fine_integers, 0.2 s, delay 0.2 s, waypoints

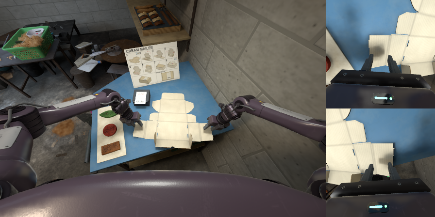R 447 -290 58, 1 26 -97, -5 -96 -26, 42. L 472 165 60, -1 -26 -97, -5 -97 26, 42. Base. Head 0 56. Camera 128 -1 763, 56 0 -83, 0 -100 0
44729,-29026,5844,-28798,757,-81,4172,47153,16519,5981,28805,-747,-117,4170,0,0,0,7,9762

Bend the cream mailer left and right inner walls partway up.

44730,-30826,4444,-28662,766,-132,4172,47152,18319,4381,28619,-739,-126,4170,2,-13,-3,-11,9762
